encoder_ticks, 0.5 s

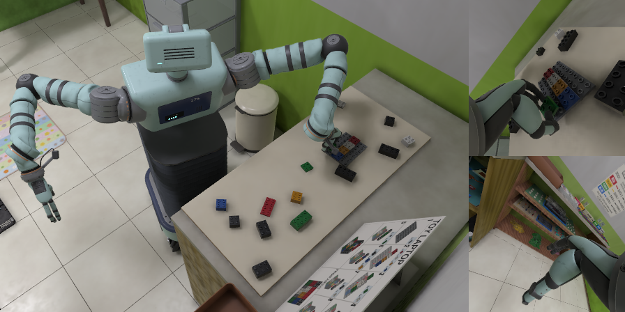R joints -56 50 66 134 107 -63 11, 264 -498 823, 0 0 -100, 100 0 0, 81, tips 13 -10 103, 18 89 104, 3 90 105. L joints 120 96 -109 121 -144 133 -74, 433 422 851, 0 0 -100, 35 -94 0, 12, tips 14 -24 85, 14 -60 91, 5 -37 56. Torso joints 111. Base. Camera 1049 -216 1892, -55 24 -80, 41 91 0
1410,2618,2799,3570,3267,1333,2170,81,13,-10,103,18,89,104,3,90,105,3418,3142,807,3427,412,3565,1211,12,14,-24,85,14,-60,91,5,-37,56,111,0,0,2048

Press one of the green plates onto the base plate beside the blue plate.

1410,2618,2798,3570,3266,1333,2171,81,13,-10,103,18,89,104,3,90,105,3417,3142,807,3427,412,3564,1211,9,14,-25,85,14,-55,90,5,-37,56,111,0,0,2048
